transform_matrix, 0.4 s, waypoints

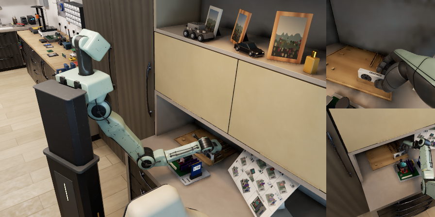R 642 -349 68, 27 35 -90, 91 -40 11, 26, tips 19 34 148, 31 79 150, 8 79 150, -14 48 80. Base. Camera -702 -895 1148, 73 49 -47, 56 -83 1
matrix: 0.322 0.909 0.266 0.642 0.845 -0.402 0.353 -0.349 0.427 0.111 -0.897 0.068; gripper: 0.026; thumb: 0.019 0.034 0.148; index: 0.031 0.079 0.150; middle: 0.008 0.079 0.150; ring: -0.014 0.048 0.080
base: 0.000 0.000 0.000

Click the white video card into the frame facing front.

matrix: 0.322 0.908 0.266 0.643 0.845 -0.403 0.351 -0.349 0.426 0.112 -0.898 0.068; gripper: 0.018; thumb: 0.019 0.039 0.148; index: 0.031 0.074 0.150; middle: 0.008 0.074 0.150; ring: -0.014 0.048 0.079
